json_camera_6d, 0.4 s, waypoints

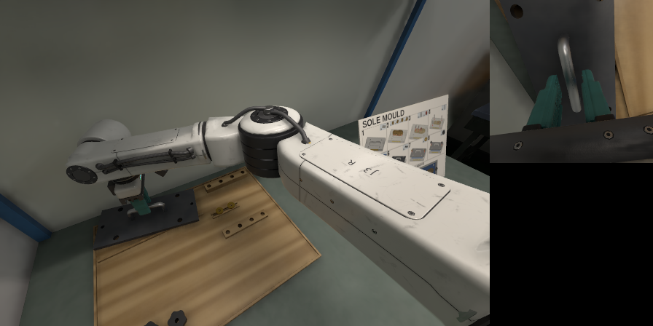R -288 121 559, 0 74 67, 32 63 -70, 28. Base. Head -35 42. Camera 538, 0 -74 -67
{"arm": {"position": [-0.288, 0.121, 0.559], "rotation": [0.947, -0.216, 0.238, 0.321, 0.634, -0.704], "gripper": 0.028}, "base": [0.000, 0.000, 0.000], "head": [-0.609, 0.735]}

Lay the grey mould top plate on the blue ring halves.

{"arm": {"position": [-0.288, 0.128, 0.565], "rotation": [0.947, -0.215, 0.239, 0.321, 0.634, -0.703], "gripper": 0.000}, "base": [0.000, 0.000, 0.000], "head": [-0.607, 0.735]}
